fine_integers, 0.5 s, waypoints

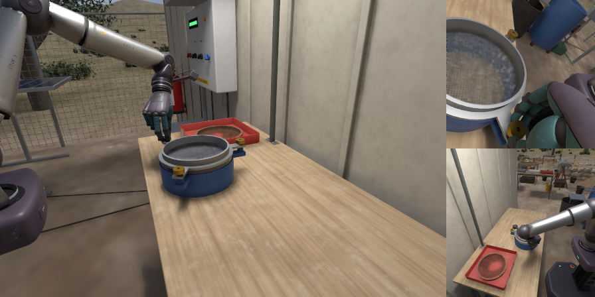R 503 45 903, 1 -1 -100, -64 -77 0, 18, tips 14 30 124, 24 62 125, 6 63 125, -10 43 56, -22 42 51. Base. Camera 243 -674 1162, 50 77 -39, 83 -56 -4
50250,4474,90283,29423,-10729,258,1790,1435,2964,12405,2424,6170,12494,650,6340,12499,-972,4341,5557,-2216,4181,5075,0,0,0

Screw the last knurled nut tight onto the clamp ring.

50223,4546,90307,28186,-13787,83,330,1862,4370,12005,2226,5575,12296,550,5540,12199,-981,4362,5547,-2184,4183,5071,4,6,3
